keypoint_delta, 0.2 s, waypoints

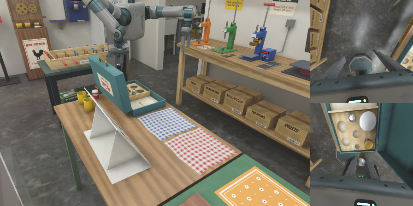R -252 513 1467, -11 96 25, -92 -1 -38, 31. L 251 434 1699, 0 100 0, -43 0 -90, 128. Base. Camera 1526, 1 48 88, 100 -2 0

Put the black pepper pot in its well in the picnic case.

R518599535496502492514503499 L501500500499501500499501500 B500501500
